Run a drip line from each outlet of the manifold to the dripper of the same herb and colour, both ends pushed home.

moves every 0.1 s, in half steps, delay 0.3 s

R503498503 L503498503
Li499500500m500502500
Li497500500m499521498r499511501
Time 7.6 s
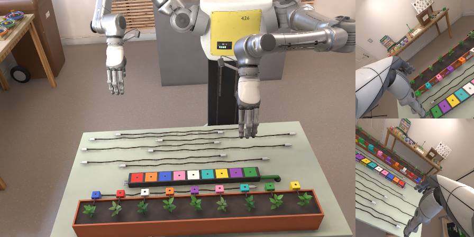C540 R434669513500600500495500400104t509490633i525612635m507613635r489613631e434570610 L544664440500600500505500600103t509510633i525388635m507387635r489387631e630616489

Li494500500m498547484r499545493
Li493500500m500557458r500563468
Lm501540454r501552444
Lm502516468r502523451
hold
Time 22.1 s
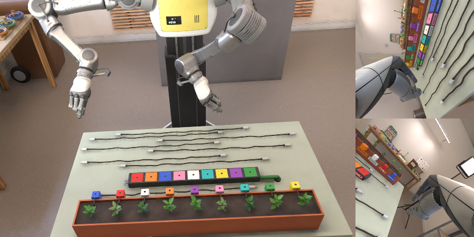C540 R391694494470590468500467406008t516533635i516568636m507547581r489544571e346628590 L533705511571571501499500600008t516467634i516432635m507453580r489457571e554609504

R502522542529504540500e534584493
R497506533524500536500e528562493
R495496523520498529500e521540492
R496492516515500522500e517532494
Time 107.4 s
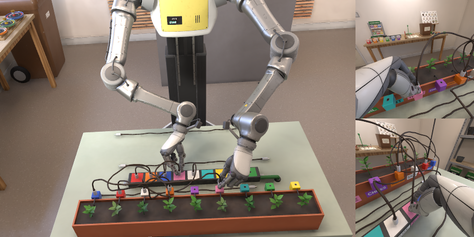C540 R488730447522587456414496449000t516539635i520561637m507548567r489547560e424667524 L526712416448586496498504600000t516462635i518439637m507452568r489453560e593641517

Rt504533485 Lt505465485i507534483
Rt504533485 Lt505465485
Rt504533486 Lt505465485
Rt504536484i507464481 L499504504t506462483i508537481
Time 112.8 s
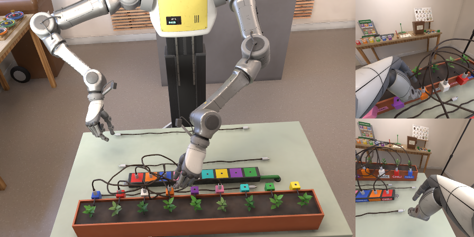C540 R418708477538591483459500409012t515531634i517571635m507547580r489544572e352628567 L487707415450587499499500600012t515470635i517429636m507453580r489457571e565640510

hold
hold
R506498503 L504498504
R507498501 L504498504r501500500
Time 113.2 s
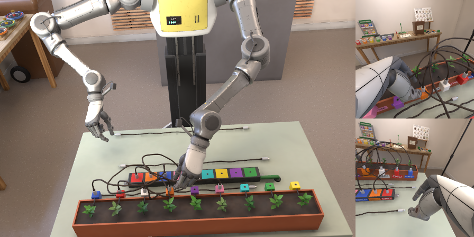C540 R418708477538591483459500409012t515531634i517571635m507547580r489544571e351628567 L487707415450587499499500600012t515470635i517429636m507453580r489457572e565640510

hold
hold
Lr499500500
L500500503t500498500i500501500
L494506503t501493498i501506498m500500499r500500499
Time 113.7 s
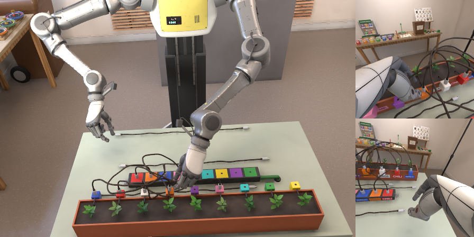C540 R419708477538591483459500409012t515531634i517571635m507547580r489544571e352628567 L487707415450587499499500600012t515470635i517429636m507453580r490456572e566640510

L487512505t501497500i500502500m500499500
L482512505t500495499i500505499
L478510504t501487496i502513496m500500498r500500498
L485504505t500502500i500499500m500500501r500500501
Lm500500501
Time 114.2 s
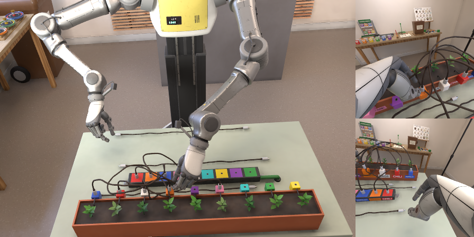C540 R419708477538591483459500409012t515531634i517571635m507547580r489544571e352628567 L485709415450587499499500600006t516465634i517432635m507453580r490456571e562642510

L502498504t498509503i498491503m500500502
Lt499503501i499497501
hold
Li500501500
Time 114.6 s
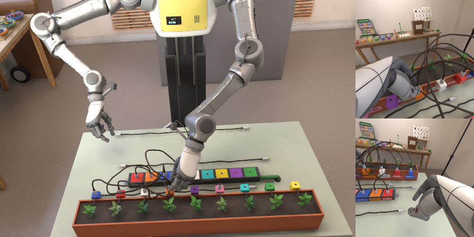C540 R419708477538591483459500409012t515531634i517571635m507547580r489544571e352628567 L483710416450587499499500600006t516465634i517433635m507453580r490457571e560642510

hold
L502496504
Lt500498500i500502500
L502496504t501495500i501505500
L502496504t501495500i501506500
Lt501495500i501506500
Lt501495500i501506500
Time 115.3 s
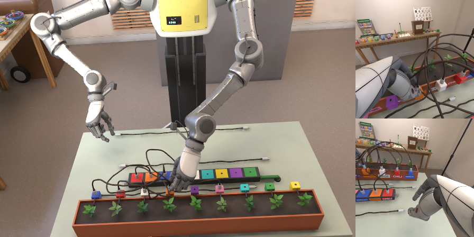C540 R419708477538591483459500409012t515531634i517571635m507547580r489544571e352628567 L483710415450587499499500600005t516465634i517434636m507453581r490456572e560642510

Lt501496500i501507500
L502498504t500500499i500507499
L499504504t501492498i501510497m500500499r500500499
L497512506t502482494i503517493m500500497r500500497
